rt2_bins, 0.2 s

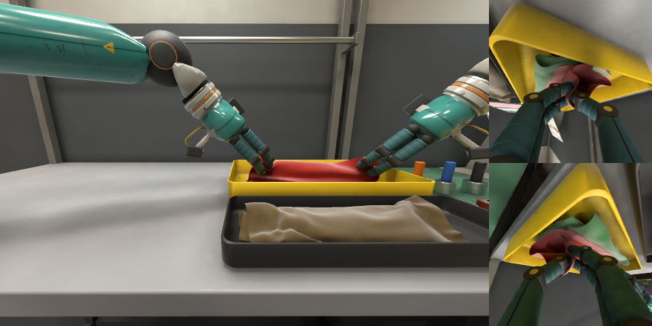R 530 -250 54, 41 52 -75, -78 62 1, 0, tips 0 -2 145, 12 3 146, -12 5 148. L 535 -35 55, 26 -63 -73, 93 36 2, 0, tips 0 3 146, 12 -4 147, -12 -5 147. Base. Head 0 13. Camera 193 0 135, 98 0 -22, 0 -100 0

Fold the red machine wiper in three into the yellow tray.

0 126 128 127 128 128 128 255 128 128 128 128 128 128 128 128 128 124 128 127 130 130 128 255 128 128 128 128 128 128 128 128 128 128 128 128 128 128
